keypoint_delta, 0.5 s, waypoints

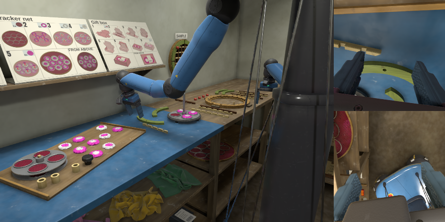R 597 376 1359, 0 100 0, 91 0 -43, 94. L -178 399 1236, 21 95 23, -77 1 63, 73. Base. Camera 1233, 0 30 95, 100 1 0

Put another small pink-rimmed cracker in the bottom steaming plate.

R500500500 L409502412485496503500499524 B500500500
